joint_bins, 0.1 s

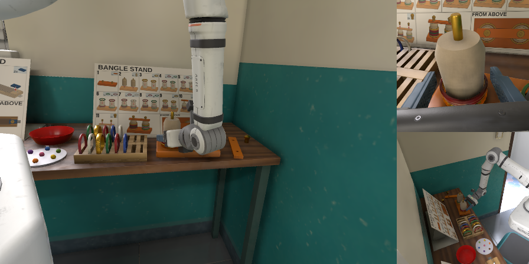R joints -6 59 113 105 70 8, 549 259 59, 18 93 -31, 98 -20 -1, 77. Torso joints 489. Base. Camera 164 -290 302, 64 70 -32, 75 -66 7

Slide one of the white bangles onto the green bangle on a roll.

131 123 132 125 128 129 179 128 128 128 128
